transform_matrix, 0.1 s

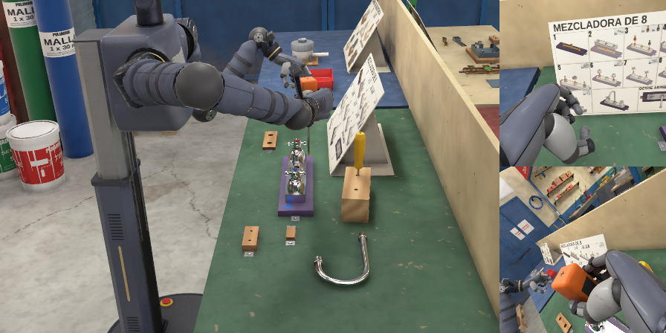R 469 -54 303, -37 90 -22, 92 38 0, 36, tips 16 21 124, 21 72 126, 4 73 126, -13 73 122, -28 72 109. L 428 389 173, 15 -48 -86, -95 -31 0, 11, tips 18 -29 106, 17 -66 108, 6 -43 74, -10 -40 66, -21 -39 59. Base. Camera 498 -1589 838, -11 89 -43, 99 10 -6
right matrix: -0.087 0.925 -0.370 0.469 0.206 0.380 0.902 -0.054 0.975 0.002 -0.224 0.303; gripper: 0.036; thumb: 0.016 0.021 0.124; index: 0.021 0.072 0.126; middle: 0.004 0.073 0.126; ring: -0.013 0.073 0.122; little: -0.028 0.072 0.109
left matrix: 0.266 -0.952 0.152 0.428 -0.822 -0.306 -0.481 0.389 0.504 0.003 -0.863 0.173; gripper: 0.011; thumb: 0.018 -0.029 0.106; index: 0.017 -0.066 0.108; middle: 0.006 -0.043 0.074; ring: -0.010 -0.040 0.066; little: -0.021 -0.039 0.059
base: 0.000 0.000 0.000

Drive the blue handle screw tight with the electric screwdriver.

right matrix: -0.082 0.934 -0.346 0.480 0.208 0.356 0.911 -0.095 0.975 0.002 -0.224 0.304; gripper: 0.021; thumb: 0.018 0.054 0.114; index: 0.021 0.055 0.121; middle: 0.005 0.066 0.124; ring: -0.013 0.068 0.121; little: -0.028 0.070 0.109
left matrix: 0.266 -0.952 0.153 0.428 -0.822 -0.306 -0.480 0.390 0.504 0.002 -0.864 0.173; thumb: 0.018 -0.028 0.106; index: 0.018 -0.066 0.108; middle: 0.006 -0.044 0.074; little: -0.022 -0.039 0.059
